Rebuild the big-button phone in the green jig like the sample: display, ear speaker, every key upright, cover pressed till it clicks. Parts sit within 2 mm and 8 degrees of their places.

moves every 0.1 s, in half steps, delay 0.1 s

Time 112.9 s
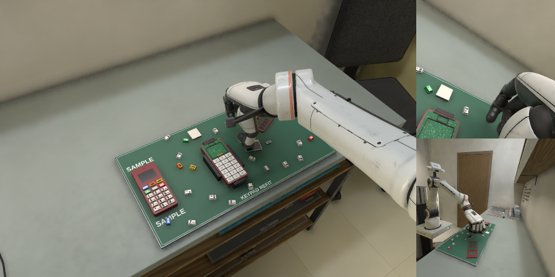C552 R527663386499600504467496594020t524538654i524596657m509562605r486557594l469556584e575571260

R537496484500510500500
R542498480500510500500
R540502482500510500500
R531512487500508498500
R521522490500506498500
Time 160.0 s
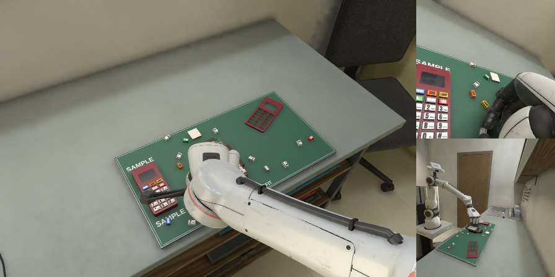C552 R503671348501600508499492600000t524551655i525582658m509562605r486557594l470555585e576568245

Rm500500495r500500496l500500496
Rr500500496l501500496
Rm500500495r500500496l501501496
Rm500500496r500501496
Rm500501496l500501498
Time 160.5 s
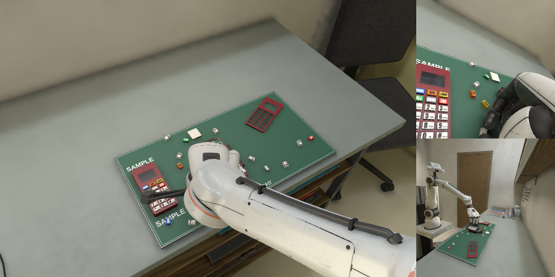C552 R503672348501600508499492600000t524551654i526582657m509562599r486557588l470556579e576568245

Rr499501497l500501498
R502498500
R502490500
R502478500
R504466500500504500500
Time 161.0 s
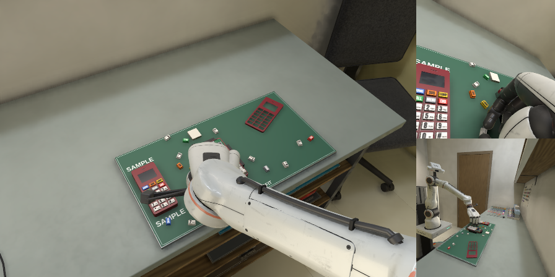C552 R503670348501600508499492600000t524551654i526582657m509563596r486558585l470558577e577568244

R508460499500510500500
R512460501500522500500
R520464502498534500500
R526476503498546500500
R533492507500556500500
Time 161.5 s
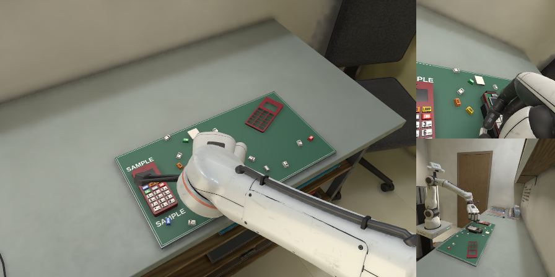C552 R507660349501600507524493597000t524551654i526582657m509563596r486558585l469558577e576568244

R535500507500562498500
R535502507498564498500
R535500507498564498500
R535502507498564496500
R531502505498556496500
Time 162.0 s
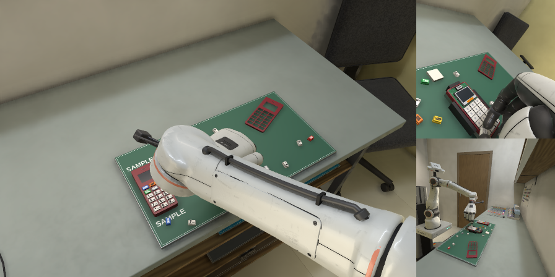C552 R516660350504600506570493571000t524551654i526582657m509563596r486558585l469558577e566571254

R527502505500546498500
R520508504500534498500
R514516503498522498500
R508518501498512498500
R506516501500506498500
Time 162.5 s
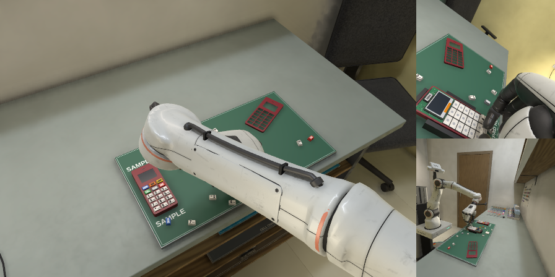C552 R521662351506600503590493544000t524551654i526582657m509563596r486558585l469558577e560574260

R504510500
hold
hold
R502504500
R502508500
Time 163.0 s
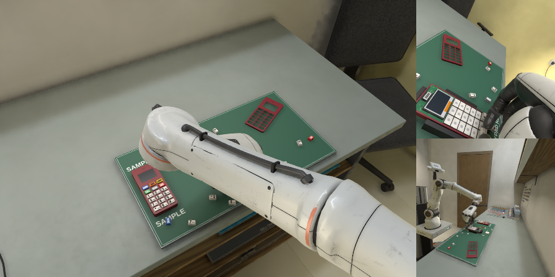C552 R521664351507600503590492543000t524551654i526582657m509563596r486558585l469558577e560574261

R502508500
R502504500
hold
hold
hold
